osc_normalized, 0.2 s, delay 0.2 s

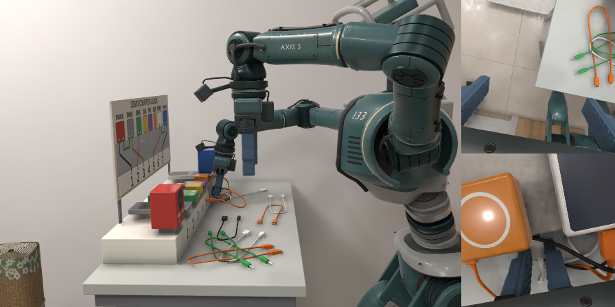R 512 -359 40, 19 0 -98, 1 -100 0, 16. L 362 319 244, 0 0 -100, 0 -100 0, 110. Base. Camera 311 1212 392, 10 -99 -14, -100 -9 -3

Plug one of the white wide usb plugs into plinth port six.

[0.026, -0.001, -0.001, -0.004, -0.009, -0.002, 1.00, 0.000, 0.000, 0.000, 0.000, 0.000, 0.000, -1.00, 0.000, 0.000, 0.000]
